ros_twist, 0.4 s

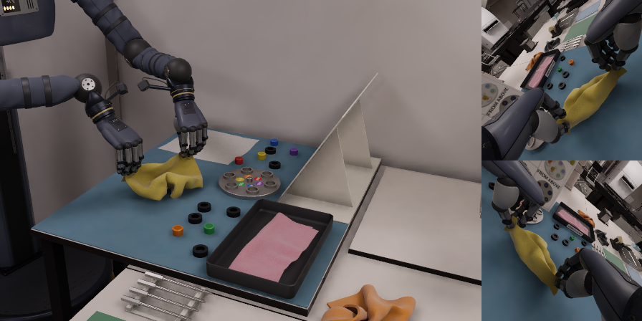R 579 -62 84, 0 3 -100, 100 4 0, 0, tips 16 42 124, 21 56 125, 3 51 125, -13 48 121, -27 51 109. L 630 93 85, -1 -2 -100, -84 54 0, 0, tips 15 -35 123, 20 -49 125, 4 -48 124, -13 -47 122, -28 -49 109. Base. Camera 1492 -939 670, -50 76 -41, 83 56 2

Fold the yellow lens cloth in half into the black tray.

right_twist: {linear: {x: 0.032, y: -0.015, z: 0.064}, angular: {x: 0.05, y: 0.01, z: -0.07}}
right_gripper: {position: 0.000}
right_thumb: {thumb_x: 0.000, thumb_y: 0.000, thumb_z: 0.000}
right_index: {index_x: 0.000, index_y: 0.000, index_z: 0.000}
right_middle: {middle_x: 0.000, middle_y: 0.000, middle_z: 0.000}
right_ring: {ring_x: 0.000, ring_y: 0.000, ring_z: 0.000}
right_little: {little_x: 0.000, little_y: 0.000, little_z: 0.000}
left_twist: {linear: {x: 0.016, y: -0.001, z: 0.063}, angular: {x: -0.03, y: 0.02, z: 0.10}}
left_gripper: {position: 0.000}
left_thumb: {thumb_x: 0.000, thumb_y: 0.000, thumb_z: 0.000}
left_index: {index_x: 0.000, index_y: 0.000, index_z: 0.000}
left_middle: {middle_x: 0.000, middle_y: 0.000, middle_z: 0.000}
left_ring: {ring_x: 0.000, ring_y: 0.000, ring_z: 0.000}
left_little: {little_x: 0.000, little_y: 0.000, little_z: 0.000}
cmd_vel: {linear: {x: 0.000, y: 0.000}, angular: {z: 0.000}}
